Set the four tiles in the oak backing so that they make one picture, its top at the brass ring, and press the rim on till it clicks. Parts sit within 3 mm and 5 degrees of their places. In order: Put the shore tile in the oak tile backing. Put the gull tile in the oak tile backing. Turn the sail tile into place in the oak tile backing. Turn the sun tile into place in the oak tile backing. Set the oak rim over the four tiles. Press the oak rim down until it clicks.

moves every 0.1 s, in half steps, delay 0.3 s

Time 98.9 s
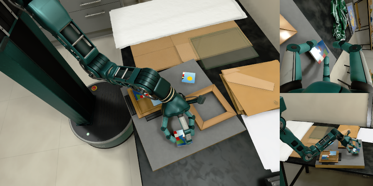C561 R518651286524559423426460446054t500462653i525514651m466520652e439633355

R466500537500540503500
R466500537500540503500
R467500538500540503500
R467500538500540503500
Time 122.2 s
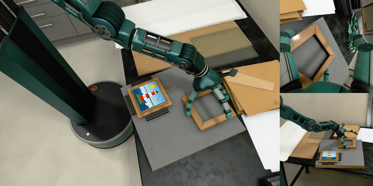C561 R550655311529565429432462437147t500405646i565537654m416549644e463585359

Rt500510504
R501494498
R501484498
R489466502
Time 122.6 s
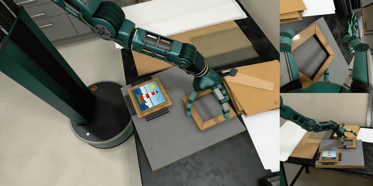C561 R550654311529565429432462437147t500406647i553531656m417548645e463585359

R470454508
R437458516
R410470521
R392486525
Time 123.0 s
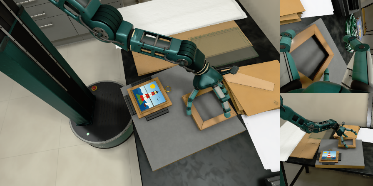C561 R548650312529565430432462437147t500406647i553531655m416548645e460588360

R388496525
R387500526
R388502527
R388502527
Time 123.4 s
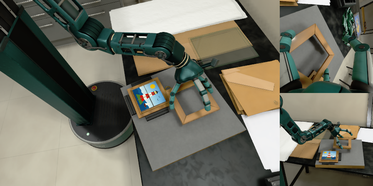C561 R530645316529565430432462437147t500406647i553531655m416548645e441601366

R390502526
R402502522500502500500m514493506
R417504519
R441506514
